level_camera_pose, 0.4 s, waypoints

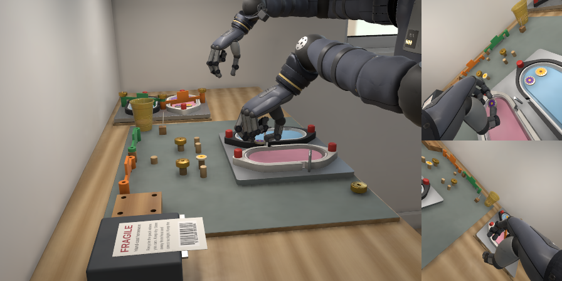R 41 214 1250, 0 100 0, -94 0 -35, 34, tips 15 22 124, 24 71 126, 6 71 125, -10 40 66, -22 39 60. L 98 299 820, 0 100 -1, 100 0 1, 9, tips 17 -29 107, 18 -63 108, 6 -44 67, -10 -42 59, -21 -40 54. Base. Camera 360, -1 33 94, 100 3 0
R510553562500600500406500465034t500500500i500500500m500500500r500500500l500500500 L524575455500600499600500501009t500500500i500500500m500500500r500500500l500500500 B500500500

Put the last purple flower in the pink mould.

Rl500500499 L524576455500600499600500501005t500497498i500504498m500500501l500501501
